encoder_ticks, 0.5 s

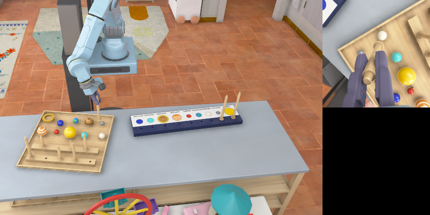R joints 93 40 -24 104 41 58 41, -43 -523 235, 36 -22 -91, -50 -86 1, 11. Torso joints 512. Camera 27 -1695 1199, 15 75 -65, 99 -15 5
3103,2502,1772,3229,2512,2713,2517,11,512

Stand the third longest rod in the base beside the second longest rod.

2951,2455,1793,3331,2596,2609,2569,0,512
